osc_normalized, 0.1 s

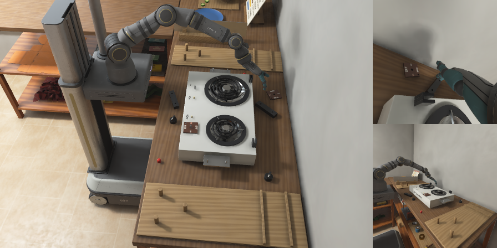R 678 -18 90, 5 0 -100, 82 -58 4, 0, tips 48 86 63, 19 96 101, 4 101 103. Base. Camera 472 -1242 1140, -6 67 -74, 100 8 0

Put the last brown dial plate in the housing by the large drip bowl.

[0.066, 0.071, -0.088, -0.011, 0.011, 0.022, 1.00, 0.000, 0.000, 0.000, 0.000, 0.000, 0.000, 0.000, 0.000, 0.000, 0.000, 0.000, 0.000]
